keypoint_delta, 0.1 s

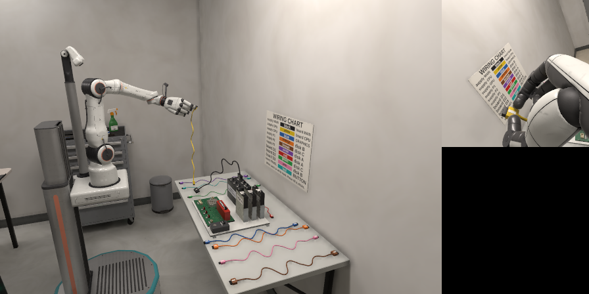R -170 279 1779, 85 40 34, 41 -11 -91, 4, tips 23 49 155, 25 84 157, 9 64 88, -14 61 79, -31 59 72. Base. Camera 814, 0 29 96, 100 1 0

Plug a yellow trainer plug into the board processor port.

R500499499502500497498501505t501509496i502492496m500500500r500500500l501500500 B500500500
